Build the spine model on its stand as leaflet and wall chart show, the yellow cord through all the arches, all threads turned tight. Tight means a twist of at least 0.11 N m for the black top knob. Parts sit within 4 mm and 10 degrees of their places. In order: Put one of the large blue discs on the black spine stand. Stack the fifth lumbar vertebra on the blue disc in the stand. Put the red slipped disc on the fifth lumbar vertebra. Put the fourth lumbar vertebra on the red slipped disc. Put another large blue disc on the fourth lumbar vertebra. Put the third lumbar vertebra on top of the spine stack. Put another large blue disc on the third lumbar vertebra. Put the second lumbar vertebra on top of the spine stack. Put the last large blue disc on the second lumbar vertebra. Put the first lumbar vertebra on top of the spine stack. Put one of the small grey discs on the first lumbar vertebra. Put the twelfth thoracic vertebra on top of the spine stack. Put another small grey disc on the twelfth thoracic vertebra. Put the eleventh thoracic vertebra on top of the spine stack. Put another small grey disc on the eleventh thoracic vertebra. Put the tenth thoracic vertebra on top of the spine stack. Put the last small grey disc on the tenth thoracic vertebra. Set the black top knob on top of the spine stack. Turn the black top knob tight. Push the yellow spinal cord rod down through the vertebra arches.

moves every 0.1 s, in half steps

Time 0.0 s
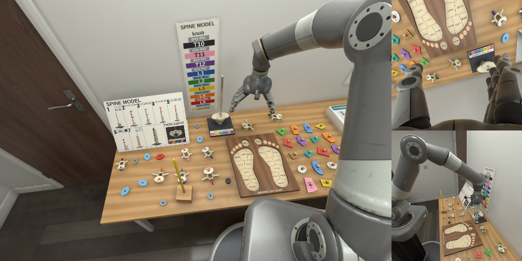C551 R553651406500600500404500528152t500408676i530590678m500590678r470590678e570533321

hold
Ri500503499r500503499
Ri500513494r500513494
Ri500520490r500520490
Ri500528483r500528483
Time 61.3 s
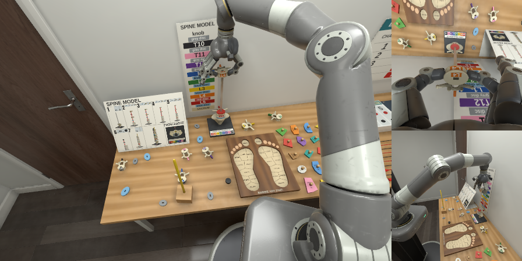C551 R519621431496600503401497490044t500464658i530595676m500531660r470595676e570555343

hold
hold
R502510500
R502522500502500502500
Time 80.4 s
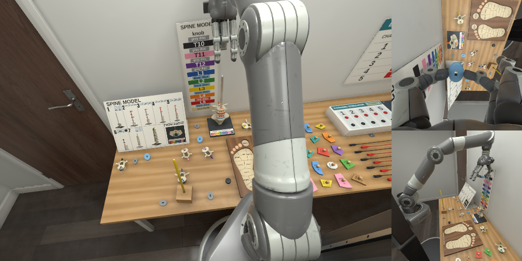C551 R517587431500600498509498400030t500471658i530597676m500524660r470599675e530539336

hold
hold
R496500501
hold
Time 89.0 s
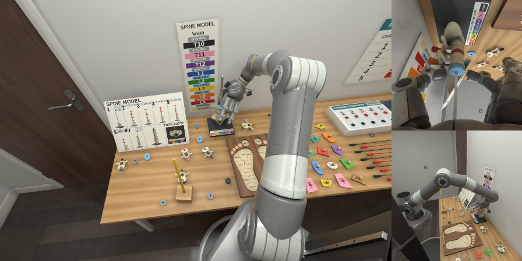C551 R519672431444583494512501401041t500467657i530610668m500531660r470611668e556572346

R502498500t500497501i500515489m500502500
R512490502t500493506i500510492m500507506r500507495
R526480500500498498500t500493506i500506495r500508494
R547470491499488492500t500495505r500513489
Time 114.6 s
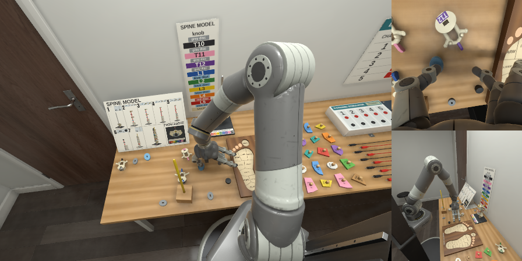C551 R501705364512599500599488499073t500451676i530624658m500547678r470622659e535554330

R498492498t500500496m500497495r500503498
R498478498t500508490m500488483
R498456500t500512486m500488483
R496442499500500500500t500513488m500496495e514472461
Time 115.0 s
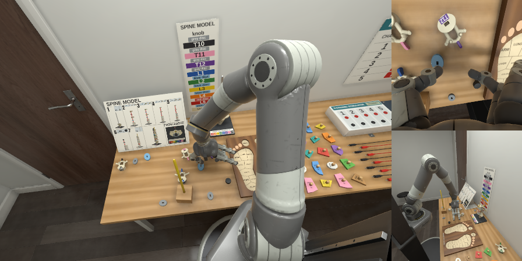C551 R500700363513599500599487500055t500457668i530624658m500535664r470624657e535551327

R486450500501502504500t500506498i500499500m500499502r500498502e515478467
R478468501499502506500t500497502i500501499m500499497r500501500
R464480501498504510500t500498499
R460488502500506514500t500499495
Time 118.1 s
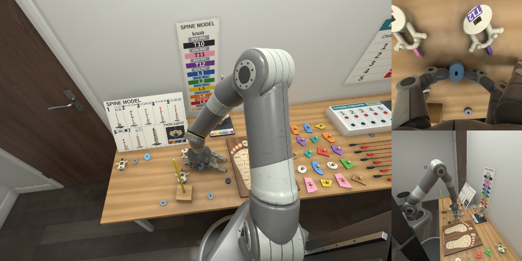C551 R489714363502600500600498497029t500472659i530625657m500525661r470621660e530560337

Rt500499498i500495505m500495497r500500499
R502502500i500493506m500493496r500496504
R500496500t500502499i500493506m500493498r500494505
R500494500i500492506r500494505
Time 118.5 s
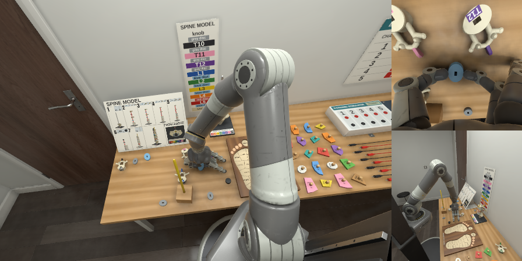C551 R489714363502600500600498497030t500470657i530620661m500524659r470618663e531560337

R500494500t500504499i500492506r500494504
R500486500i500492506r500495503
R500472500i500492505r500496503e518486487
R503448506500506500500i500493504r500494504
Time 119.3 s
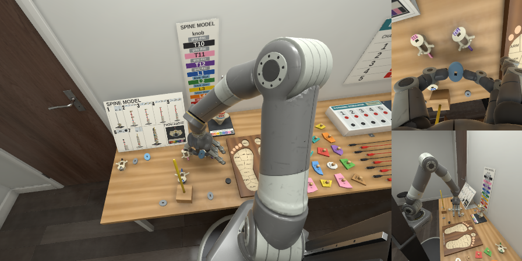C551 R492689370502600500598498478030t500470658i530602673m500523660r470607671e539548322

R529382568498548500500i500495502r500499500e517474451
R527384569498550500500r500497502e506480463
R529384568498552500500i500498501r500495502e502484473
R531384570498552500500e502490484
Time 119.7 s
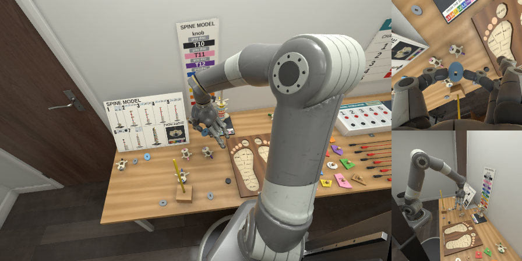C551 R498663385501600499583498444030t500470658i530597675m500523660r470603673e541543313

R531382572500552500500e501496494
R529384570500552500500r500497501e499502504
R531384570500552500500e498508514
R531384572500552498500e498514527
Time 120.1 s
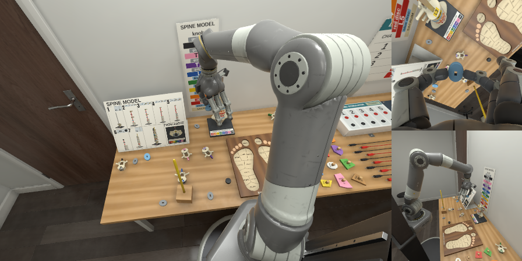C551 R504641398500600499559499419030t500471658i530597675m500523660r470599674e541543313

R531384572500552498500
R529394572500548500500
R529406572500542500500
R532424574500534500500
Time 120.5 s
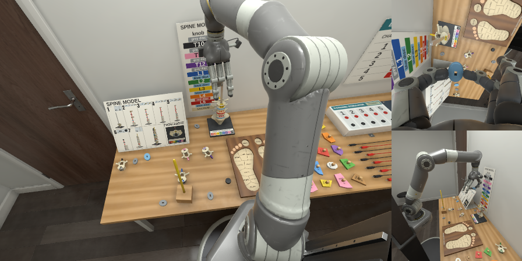C551 R511614415500600498522498402030t500471658i530597675m500523660r470598674e540548322

R532450576500524500500
R528472566500514498500
R519490548500506498500
R512498528
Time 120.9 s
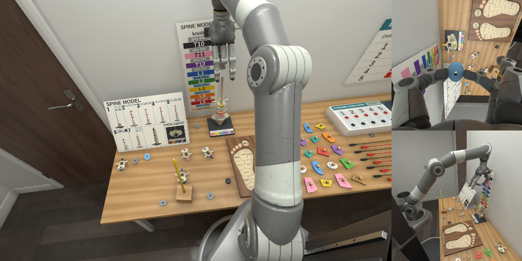C551 R516606428500600498510498401030t500471658i530597675m500523660r470598674e537559336

R506500513
hold
hold
hold
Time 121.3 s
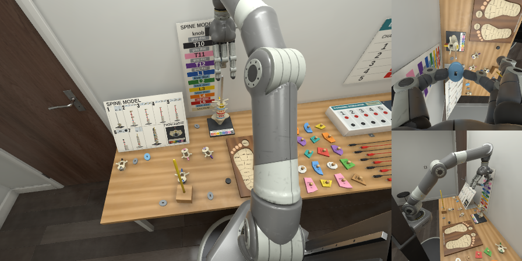C551 R517606431500600498510498401030t500471658i530597675m500523660r470598674e536560338

hold
R504512499
R506526499502500502500
R508544499503500504500e530486483
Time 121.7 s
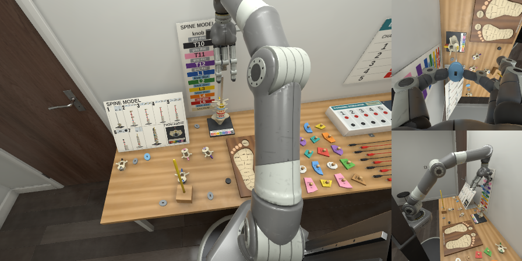C551 R518610431499600499510499401030t500471658i530597675m500523660r470598674e538559336

R510554498505500503500
R508550499
R502538498
R498528500
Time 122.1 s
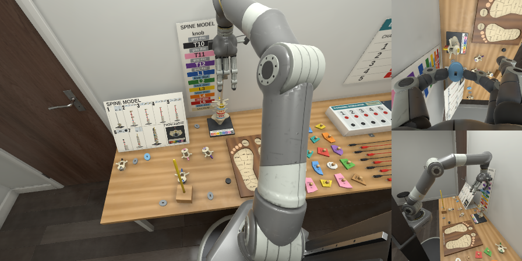C551 R520620430498600500510501400030t500471658i530597675m500523660r470598674e542557334

R500518500
hold
hold
R500500500
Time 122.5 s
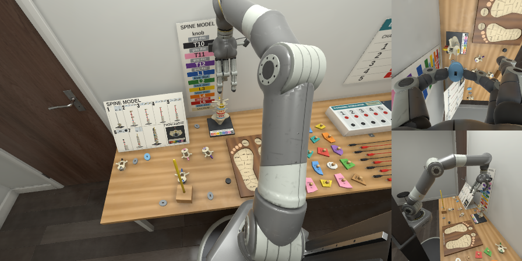C551 R519622430498600501510501401030t500471658i530597675m500523660r470598674e543557334

hold
hold
hold
R500510500
R500520500500500502500
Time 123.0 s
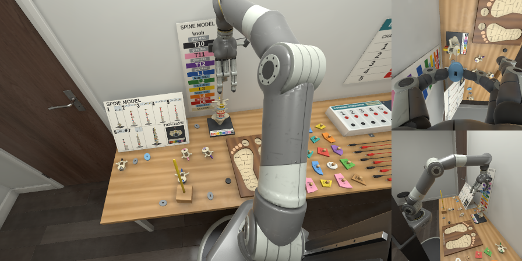C551 R519623430498600501510501401030t500471658i530597675m500523660r470598674e543557334

R500528500500500510500
R500532500497498519500
R502540500497498531500
R500544500496500541500
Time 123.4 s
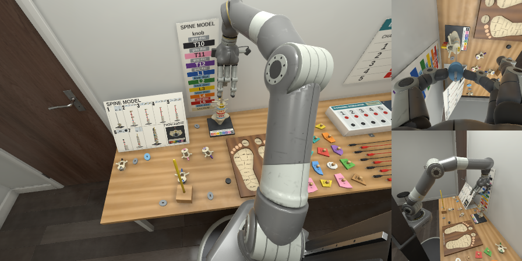C551 R519630430485599499511500401028t500471657i530597675m500523660r470598674e548558334

R502544500497500545500t500503499m500494498e570524508
R502550500495500545500i500501499r500501500e574532511
R502548500494500541500
R500544500497500535500
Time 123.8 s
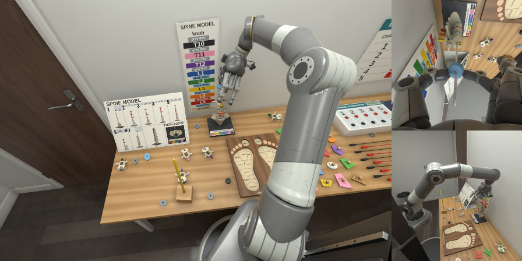C551 R519639430455589496510500401028t500472657i530598675m500523660r470599674e562564336

R498542498498500525500
R498542498498500514500
R496554499
R498570498i500499501r500499501
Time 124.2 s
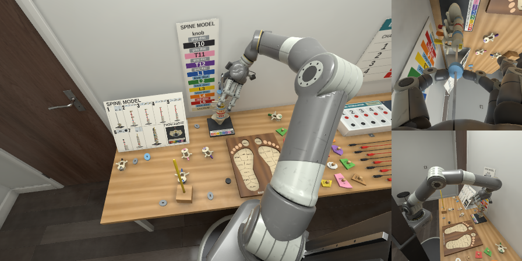C551 R519648430444583495510501401028t500471657i530598674m500522660r470599674e568568338

R498572500e515528516
R500566500
R500548500
R498530498
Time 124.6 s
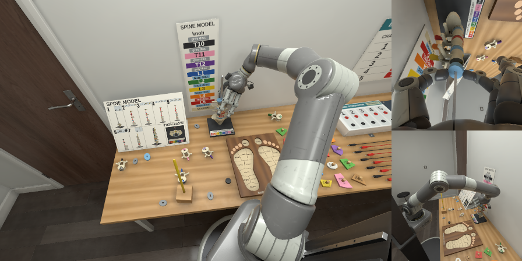C551 R519660430444583495510501401028t500472657i530597675m500522660r470598675e571573341

R498516498
hold
hold
hold
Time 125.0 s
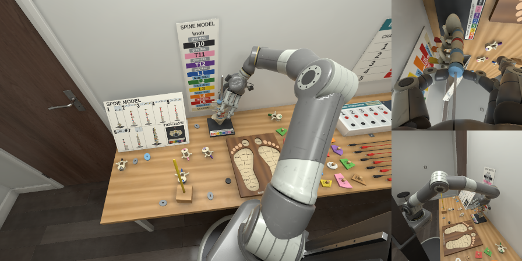C551 R519662430444583495510501401028t500472657i530597675m500522660r470598675e571573341

R496504501t500502500m500495498
R496506503t500501500m500498500
Rt500499500m500501500
Rt500497500m500502500
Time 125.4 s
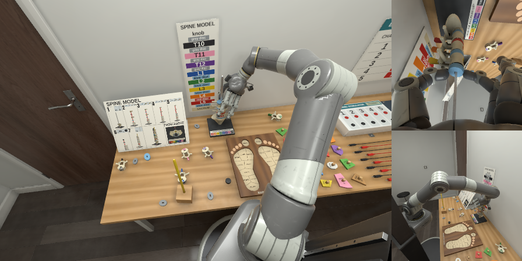C551 R519663431444583495510501401029t500472657i530597675m500524660r470598675e571574341

R498502502t500496500m500503499
Rt500495500m500503500
Ri500513493m500508500r500513492
Rt500497501i500517490r500516490
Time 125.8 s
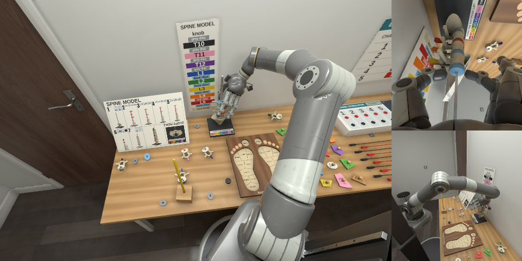C551 R518663431444583495510501401036t500468657i530597675m500527660r470598675e570574342

Ri500516490m500504500r500516490
R502498500t500498501i500515489m500502500r500515489
R510492500t500495504i500512491m500505505r500511491
R525484502r500508493
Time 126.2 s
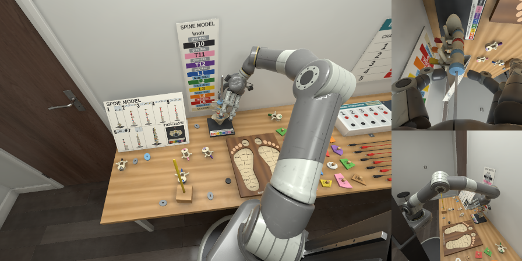C551 R519662431444583495510501401046t500464658i530620661m500534661r470620661e571574342

R550478507500502498500i500504496
R572480509499508494500
R593500512498516486500i500501499r500501499e515494490
R610522516497524478500e511498492
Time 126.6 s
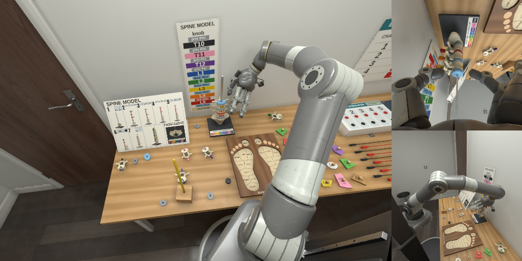C551 R535660433449586498504500400053t500461662i530624657m500538665r470624657e573573340

R616536517496528474500e506502497
R616542517496528472500t500499501r500501500e503506504
R614542515494528473500e502512512
R616544517492528473500e499522518
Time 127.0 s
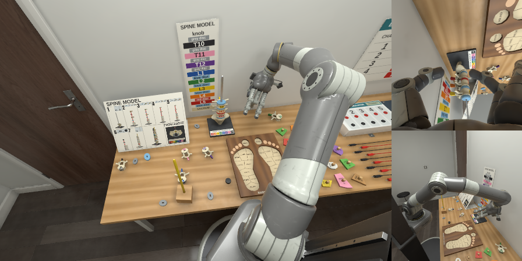C551 R561668437466594503482497402054t500460663i530625657m500538665r470625656e574575340

R616550517490528473500e498534527
R614554517490528473500e497544533
R609558514490526475500e501554536
R605564510488522477500e505566536
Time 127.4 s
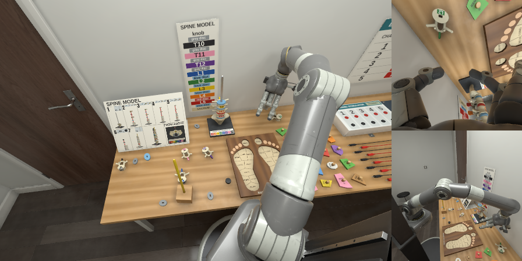C551 R586680440484599501462494408054t500460663i530625657m500538665r470625657e575585347

R598568507489520481500
R588570505492518485500
R569562502494514489500
R551552500497508492500
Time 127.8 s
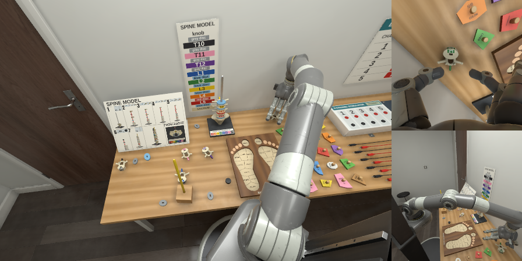C551 R606694441494600495449492414054t500460663i530625657m500538665r470625657e577601354

R529538502499504494500
R514526500499502496500
R504512499
R500504500
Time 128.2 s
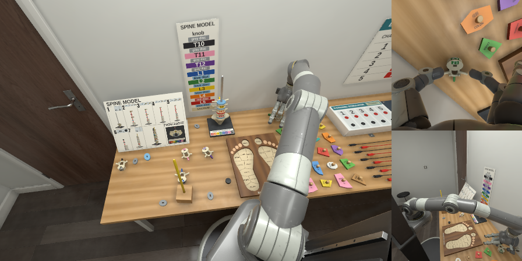C551 R610700441496600494447493415054t500460663i530625657m500538665r470625657e578607356

hold
hold
hold
R500514500
R500530500
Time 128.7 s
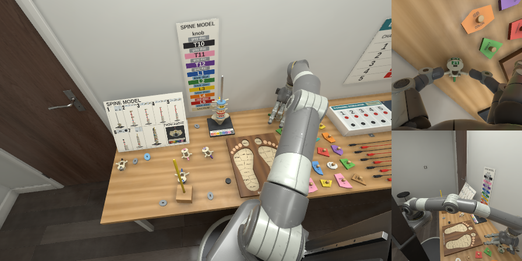C551 R610701441496600494447493415054t500460663i530625657m500538665r470625657e578608356

R498544500
R498546500
R500534500
R502522500
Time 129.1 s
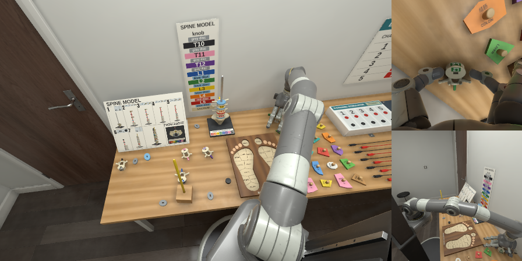C551 R610711441496600494447493415054t500460663i530625657m500538665r470625657e578613357

hold
R500502500
hold
hold
R500502500t500502497m500496495
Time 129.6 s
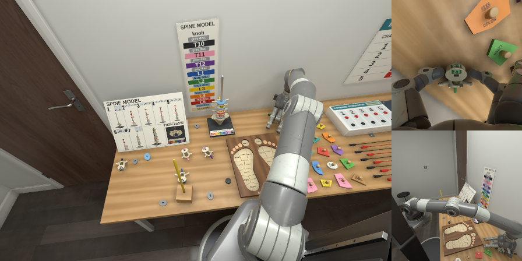C551 R610712441496600494447493415054t500460663i530625657m500538665r470625657e578614357

R500506500t500512495m500488495
R500506500
R500504500m500491499
Rt500495502m500497498
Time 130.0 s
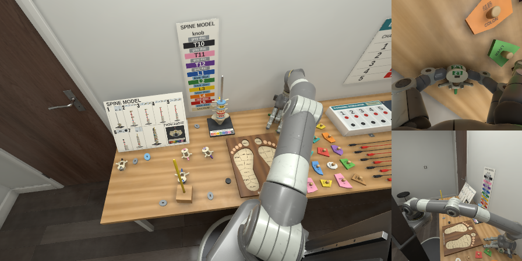C551 R610713441496600494447493415041t500467659i530625657m500531661r470625657e578615357

Rt500497502i500495504m500492496r500497503
Rt500501501i500493506m500489495r500493506
Rt500504500i500493506r500492507
R500502500t500506497i500492506r500492506
